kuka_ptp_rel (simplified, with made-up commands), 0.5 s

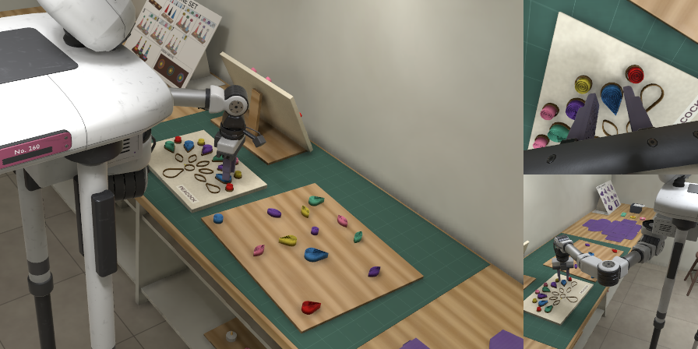R joints -76 88 91 111 92 90 21, 676 164 849, 1 0 -100, -83 -56 0, 34. Torso joints 605. Base. Camera -296 -977 1843, 58 60 -55, 77 -63 11

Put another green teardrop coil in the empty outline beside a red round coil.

PTP_REL {A1 13.93, A2 1.65, A3 -1.84, A4 -7.29, A5 -2.08, A6 1.38, A7 -18.52}
GRIP(42.0)
